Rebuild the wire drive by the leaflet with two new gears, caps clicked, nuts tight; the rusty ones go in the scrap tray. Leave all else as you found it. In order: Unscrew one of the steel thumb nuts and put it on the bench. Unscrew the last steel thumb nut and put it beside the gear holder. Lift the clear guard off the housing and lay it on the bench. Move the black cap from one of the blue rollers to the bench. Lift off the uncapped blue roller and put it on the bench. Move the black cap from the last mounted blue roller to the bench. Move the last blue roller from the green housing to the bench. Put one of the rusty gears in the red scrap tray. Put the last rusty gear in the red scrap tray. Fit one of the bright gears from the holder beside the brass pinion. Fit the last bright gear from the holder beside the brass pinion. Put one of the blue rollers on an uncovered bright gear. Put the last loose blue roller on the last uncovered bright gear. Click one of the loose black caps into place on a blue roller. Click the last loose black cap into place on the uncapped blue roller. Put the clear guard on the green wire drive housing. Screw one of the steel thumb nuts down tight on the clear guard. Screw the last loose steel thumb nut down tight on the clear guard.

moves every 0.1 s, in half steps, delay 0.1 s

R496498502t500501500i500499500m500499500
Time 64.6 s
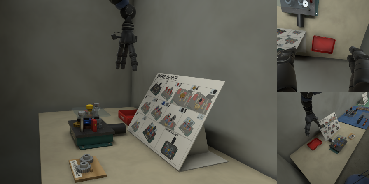C508 R487508540500600501456499590152t500408677i515590678m485590678e462402433

R492498493500504500500t500509500i500491500m500491500
R483498482500512500500t500512500i500488500m500488500
R473506462500522500500t500511499i500489499m500489499e504490464
R461518444500530500500t500508499i500490499m500490499e503486451
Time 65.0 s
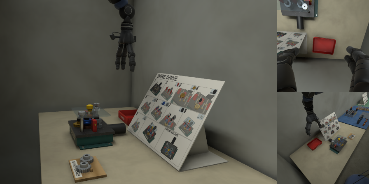C508 R484509536500600501464499593136t500420677i515578678m485578678e463401429

R452530431499538498500t500506500i500489500m500489500e517502439
R451538429500542500500t500506500i500488500m500488500e531522434
R453542428500542500500t500506500i500488500m500488500
R452542431498540501500t500507500i500488500m500488500
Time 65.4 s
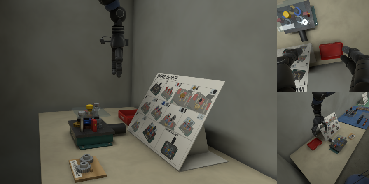C508 R474516521501600501492499600113t500428677i515564678m485564678e467402415

R449544430498542501500t500508500i500488500m500488500
R450544431499542503500t500509500i500488500m500488500e526532443
R452544431499542503500t500509500i500488500m500488500
R453544432498540501500t500509500i500488500m500488500
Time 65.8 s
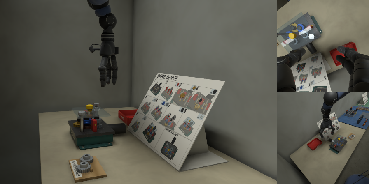C508 R464526507500600500523499597089t500438677i515550678m485550678e472408402

R460542442498534501500t500509500i500488500m500488500
R471534459500526500500t500510500i500488500m500488500
R481524476500518500500t500510500i500488500m500488500
R488514490t500512500i500490500m500490500e503510494
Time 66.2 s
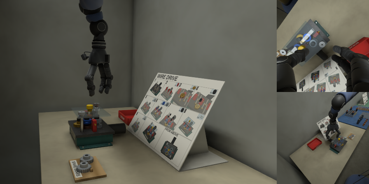C508 R458534497501600500543499590063t500450677i515535678m485535678e475414396

R496506500498502501500t500512500i500495500m500495500e502504499
Rt500512500i500497500m500497500e502504499
Rt500512500
Rt500503499i500495499m500495499
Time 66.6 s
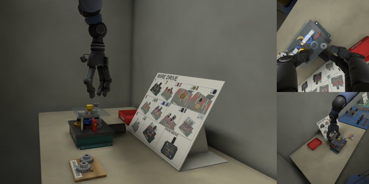C508 R458535497500600500544500590042t500465677i515529678m485529678e475414396

R497496499t500511496i500489497m500489497
Rt500504499i500498499m500498499
Rt500511498i500496499m500496499
R494496501t500498502i500506502m500506502
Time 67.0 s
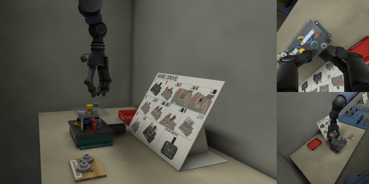C508 R458535497500600500543500590028t500473675i515523676m485523676e475414396

hold
R496496502
hold
hold
R488510504
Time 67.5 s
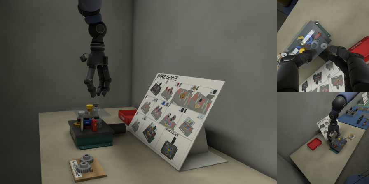C508 R457535497500600500543500590035t500470676i515528678m485528678e475414396

R482524505
R484532504
R490530503
R495522503
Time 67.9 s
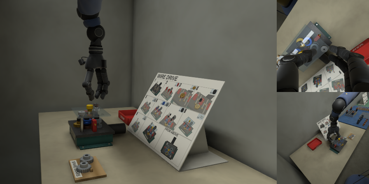C508 R455540497500600500543500590036t500470676i515528678m485528678e477418399

R496512502
hold
R497500499
hold
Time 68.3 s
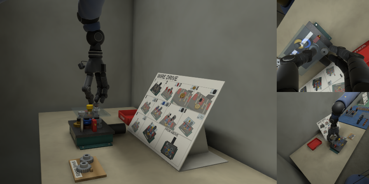C508 R455543498500600500543500590036t500470676i515528678m485528678e478419399

R498498501
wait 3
R496498502
Re501498497
hold
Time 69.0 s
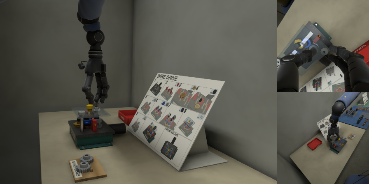C508 R455543498500600500543500590036t500470676i515528678m485528678e478419400

hold
hold
R498500501
R498502501
R498504501
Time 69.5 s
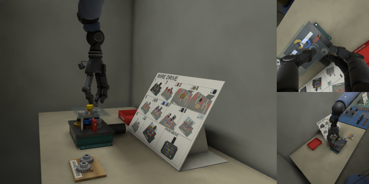C508 R455543498500600500543500590036t500470676i515528678m485528678e478419400

R496506502
R496506502
R496506502
R498506501
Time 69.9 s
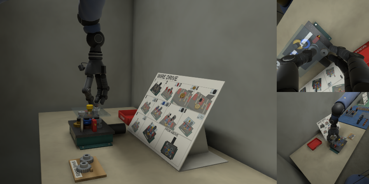C508 R455545498500600500543500590036t500470676i515528678m485528678e478420400

R498506501
R498506501
R496506502
R496504502
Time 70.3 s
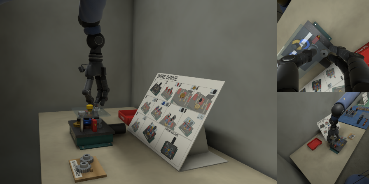C508 R455547498500600500543500590036t500470676i515528678m485528678e479421401

R498498501
hold
hold
hold
hold
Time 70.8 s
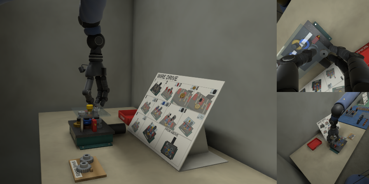C508 R455547498500600500543500590036t500470676i515528678m485528678e479421401

Rt500500501
R498496501t500504500i500495500m500495500
R500494500
R502494499t500512500i500488500m500488500
Rt500503499i500498499m500498499
Rt500501500i500498500m500498500
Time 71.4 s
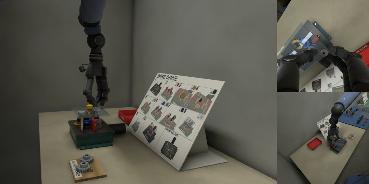C508 R456546498500600500543500590020t500478677i515520678m485520678e479421400

Rt500502500i500499500m500499500
Rt500506499i500495499m500495499
Rt500510497i500492498m500492498
Rt500511496i500490497m500491497
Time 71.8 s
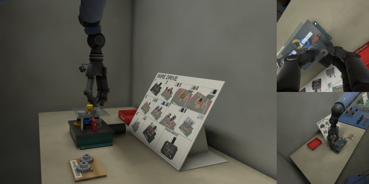C508 R456546498500600500543500590016t500480676i515519678m485518678e479421400

Ri500491497
Rt500510496i500491497
hold
hold
R496498502
R495498503
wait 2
R495496503500488500500
R496496502500474500500
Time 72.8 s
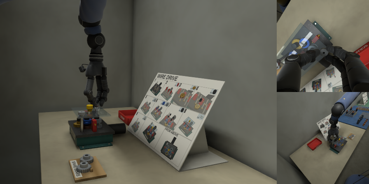C508 R456546498500600500541500591014t500481676i515518678m485517677e479421400

R496498502500446500500e498494496
R496496502500418500500
R498496501500402500500e493486499
R498498501501400502500
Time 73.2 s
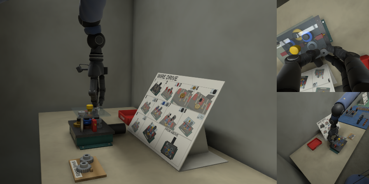C508 R456546498501600500490500600014t500481676i515518678m485517677e477418400

R496496502498402501500e494486501
R497496504498402501500e491484505
R497498504500400500500
R496498502500400500500e492484502
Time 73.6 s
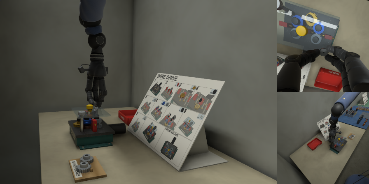C508 R457546498500600500427500569014t500481676i515518678m485516677e476415401

R496496502500402500500
R497496504500400500500e490482507
R496498502500400500500
R496498502500402500500e489484506
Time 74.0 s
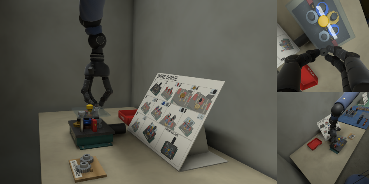C508 R457546499500600500400500504014t500481676i515518678m485516677e473411403

R496498502500402500500
R496496502500402500500e489484508
R496496502500402500500
R496496502500402500500e489482508
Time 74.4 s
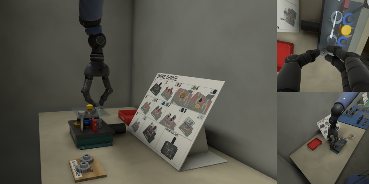C508 R456546499500600500422500438014t500481676i515518678m485516677e471407405

R496498502500400500500
R496498502500400500500e487482509
R496498502500398500500
R496496500500398500500e486482508
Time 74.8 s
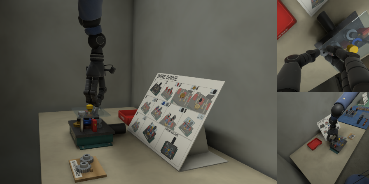C508 R456546499500600500485500401014t500481676i515518678m485517677e468402407

R496496500500398500500
R496498500500398500500e485482510
R496498500500400500500
R496496500500398500500e484482508
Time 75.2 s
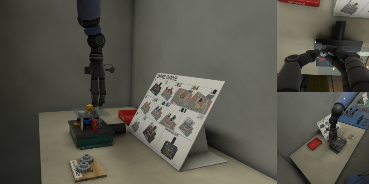C508 R455546499500600500555500417014t500481676i515518678m485517677e464398409

R496498500500398500500
R496496500501400502500e484482508
R497496499501402502500t500509497i500492497m500495498
R497498499500402500500t500504499i500497499m500498499
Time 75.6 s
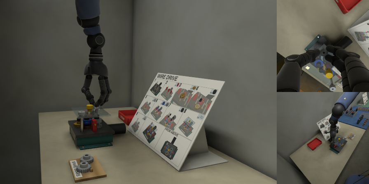C508 R455546498500600500597500475014t500481676i515518678m485517677e460393411

R497498499500402500500t500499500i500501500m500501500e483484511
R497498499500426500500t500498500i500502500m500502500
R496498502500468500500t500498500i500502500m500502500e507508496
R496498502500518500500e544548477
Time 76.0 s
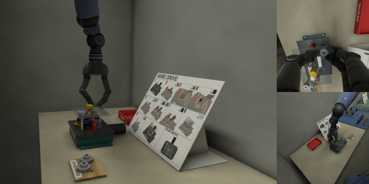C508 R455546498500600500597500526019t500479676i515521678m485519677e458391412

R497498504500564500500e566576463
R499498503500592500500
R497498504500602500500
R496496505499602498500
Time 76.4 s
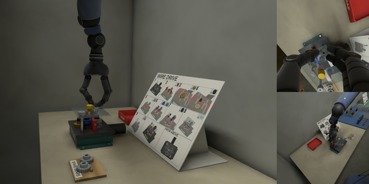C508 R456546499500600500595501469020t500478676i515521678m485520677e468402406

R496498505499602498500e516526496
R499498503500602500500
R501500502500602500500e516524492
R501498502500602500500
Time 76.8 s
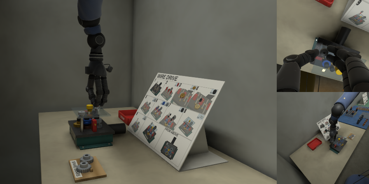C508 R456546499500600500549500413020t500478676i515521678m485520678e471407404

R499498503499600498500i500501500m500501500
R498498501499602498500e515522494
R498498501500600500500
R500498500500600500500t500499500e511520492
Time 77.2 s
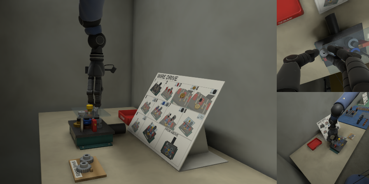C508 R456546499500600500478500402021t500478676i515522678m485521678e474411403

R500500500500602500500
R500498500499602498500m500501500
R499498498499600498500t500499500e512522493
R497496499499600498500
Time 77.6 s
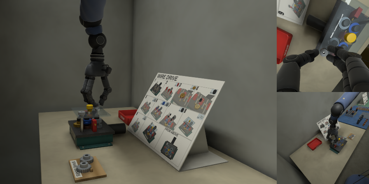C508 R457546499500600500417500444023t500477676i515522678m485522678e476416402

R497496499500598500500e510520493
R497498499500600500500
R497498499500596500500e510520493
R496498497500596500500e503506494
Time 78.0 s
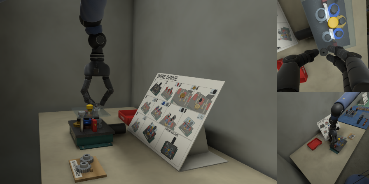C508 R457546499500600500401500512023t500477676i515522678m485522678e478419400

R496498497500594500500e499500498
R496498497499594498500
R495498498499594498500e509516495
R496498500500596500500
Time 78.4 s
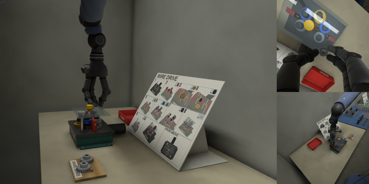C508 R456546498500600500431500572023t500477676i515522678m485522678e478420400

R496498500500596500500e509518495
R496498500500596500500
R494498501500596500500e509518495
R494498501500596500500
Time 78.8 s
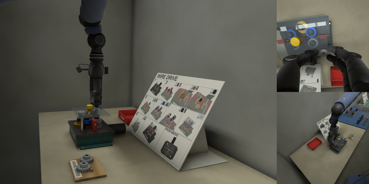C508 R456546498500600500495500600023t500477676i515522678m485522678e480423399

R495498503499596498500e508516498
R496498502499596498500
R495496503500592500500t500503500i500496500m500497500
R496498500500566500500t500504500i500495500m500496500e506514494
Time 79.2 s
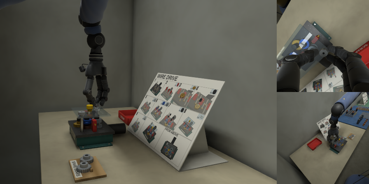C508 R456546498500600500560500580022t500477676i515522678m485522678e481427399

R496500500500536500500i500495500
R496498502t500504500i500499500m500501500
Rt500502499i500498499m500498499
Rt500506498i500495498m500494498
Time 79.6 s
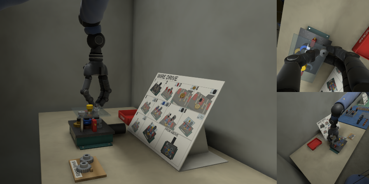C508 R455546498500600500572500570017t500480676i515518678m485520678e482427399

Rt500510496i500492497m500491497
Ri500492497m500491497
R498496501500490500500t500510496i500492497
R498496501500474500500
R498496501500446500500e496492497
R498496501500420500500
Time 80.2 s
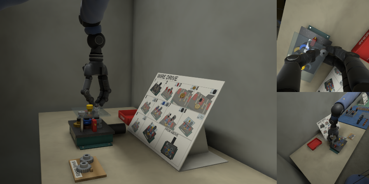C508 R456546498500600500562500579015t500481676i515517677m485519677e481426399

R500496500500406500500
R500496500500404500500e495486498
R500496500500402500500
R501496502500404500500e493484499
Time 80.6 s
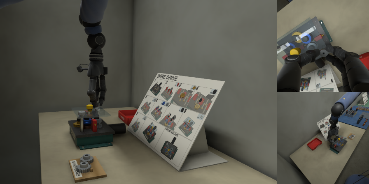C508 R456546498500600500499500600014t500481676i515517677m485519677e480423399

R501496502500404500500
R499496503500404500500e494486501
R500496504500402500500
R500496504500404500500e493486504
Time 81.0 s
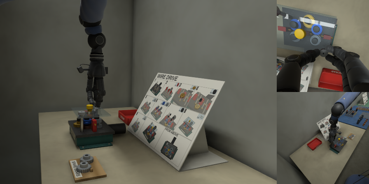C508 R456546498500600500434500576014t500481676i515517677m485518677e478420400

R498498505500404500500
R498496505500402500500e492484502
R498496505500400500500
R498496505500400500500e492484502
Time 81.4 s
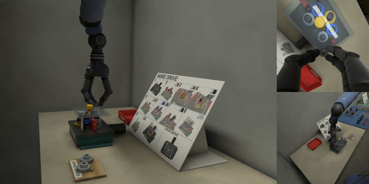C508 R457546498500600500401500514014t500481676i515517677m485518677e476416401

R497496506501400502500
R496496505500400500500e490482503
R496496505502398499500
R494496506500398500500e490482507
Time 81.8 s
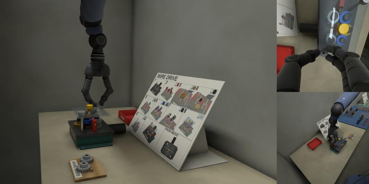C508 R457546499500600500417500444014t500481676i515517677m485518677e474412403

R493496504500400500500e490482507
R493496504500398500500e489482506
R493496504501398502500e488484504
R492498502501400502500e488484504
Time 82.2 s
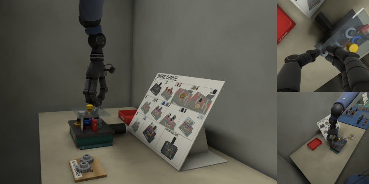C508 R456546499500600500476500403014t500481676i515517677m485518677e471408405

R492496502500398500500e489484506
R493496499500398500500e489484506
R493498499500400500500
R493498499501400502500e488484504
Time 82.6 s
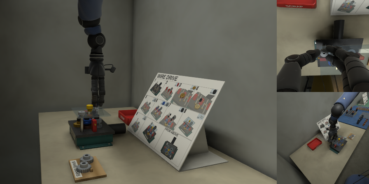C508 R456546499500600500548500412014t500481676i515517677m485519677e468404406

R495496498499400503500
R495496498500398500500
R495498498500398500500t500508497i500494498m500493498e488484507
R496496497500400500500t500503499i500498499m500497499
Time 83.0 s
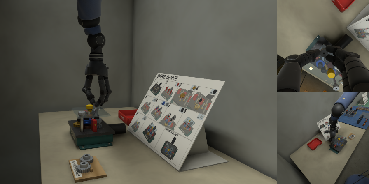C508 R455546499500600500595500468014t500482676i515517677m485519677e465399408

R496496497500402500500t500499500i500501500m500501500e487482505
R496498497500430500500t500498500i500502500m500502500
R497498499500476500500t500498500m500502500
R498498501500528500500e530538484
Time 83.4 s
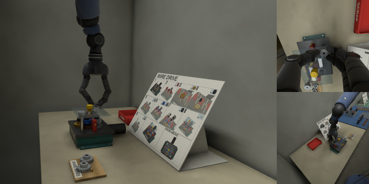C508 R455546498500600500597500525018t500480676i515520678m485521678e463396409

R497498504500572500500
R499500503500596500500
R497498504500600500500m500499500
R497496504500600500500
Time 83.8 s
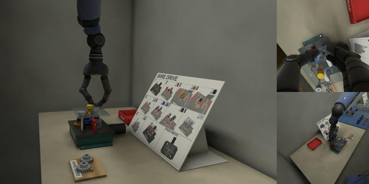C508 R455546499500600500596500473020t500478676i515520678m485522678e469404406

R497496504500602500500e515526494
R499498503499602498500
R499498503499602498500
R498498501500600500500e514524492
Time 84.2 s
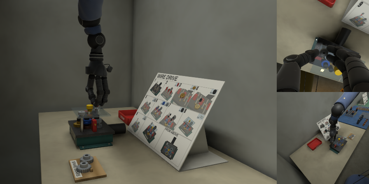C508 R456546499500600500553500415020t500478676i515520678m485521678e472409404

R498498501500600500500
R498498501499602498500e514522492
R498498501499602498500
R500498500500602500500e512522493
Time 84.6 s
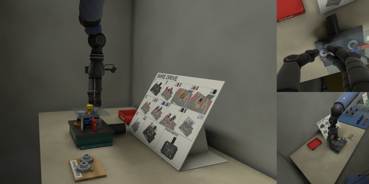C508 R456546499500600500482500402020t500478676i515520678m485521678e475413403

R500498500500600500500
R500498500500602500500
R498498501499602498500e511522492
R497498499499600498500
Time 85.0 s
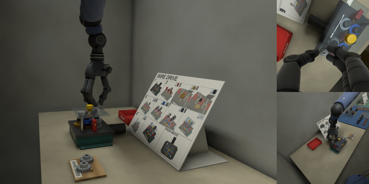C508 R457546499499600500420500440020t500478676i515520678m485521678e477418401

R497496499499600498500e510518493
R499498498500598500500e507512492
R497500499500594500500e501500497
R497498499500594500500
